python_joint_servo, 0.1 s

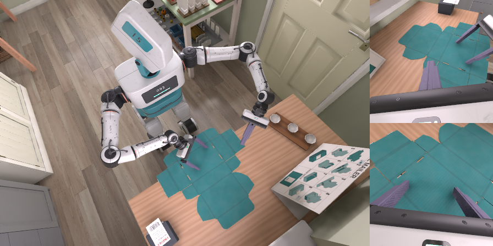R joints 94 27 -111 115 47 -52 71, 494 13 800, 50 37 -78, 59 -81 0, 128. L joints 91 63 -89 89 125 -54 -42, 575 224 927, 35 -68 -65, -85 -53 10, 0. Torso joints 262. Base. Camera 742 -133 1954, -39 14 -91, 53 84 -9
right.servo_j([1.644, 0.469, -1.935, 2.001, 0.820, -0.904, 1.236])
right.gripper.move(0.128)
left.servo_j([1.581, 1.108, -1.560, 1.550, 2.188, -0.938, -0.728])
left.gripper.move(0.000)
torso.move(0.262)
base.move(0.000, 0.000, 0.000)

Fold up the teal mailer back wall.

right.servo_j([1.638, 0.467, -1.943, 1.992, 0.828, -0.903, 1.230])
left.servo_j([1.541, 1.061, -1.487, 1.414, 2.314, -1.082, -0.959])
